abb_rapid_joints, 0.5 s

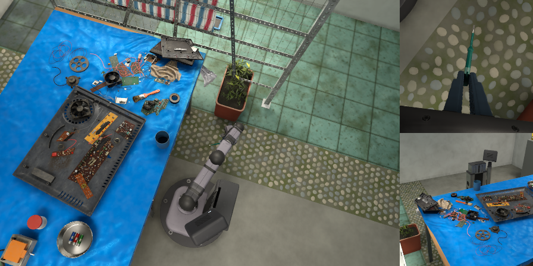R joints 107 64 54 10 72 40, -48 -510 169, 20 11 -97, 49 -87 0, 11. Torso joints 131. Camera 54 206 2151, 4 -35 -94, -95 -30 7
MoveAbsJ [106.8,63.7,54.4,9.7,71.9,39.7], vmax, fine, tool0;
g_MoveTo 11.4;
Set_torso [131.0];

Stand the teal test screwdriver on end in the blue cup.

MoveAbsJ [106.8,64.4,54.3,9.7,71.4,39.6], vmax, fine, tool0;
g_MoveTo 8.0;
Set_torso [179.7];
